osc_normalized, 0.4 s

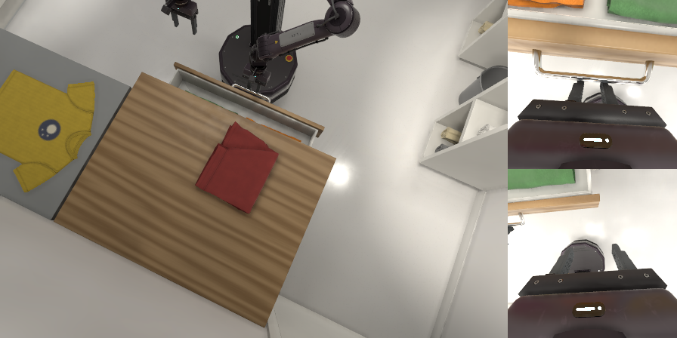R 388 -164 937, 18 0 -98, -1 -100 0, 73. L 446 168 754, 35 0 -94, 0 -100 0, 30. Base. Camera 1005 422 2011, -18 -8 -98, -42 91 0

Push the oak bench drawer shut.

[-0.001, -0.003, 0.003, 0.000, 0.000, 0.000, -0.33, 0.317, -0.006, -0.004, 0.001, -0.037, -0.001, 0.45, 0.000, 0.000, 0.000]
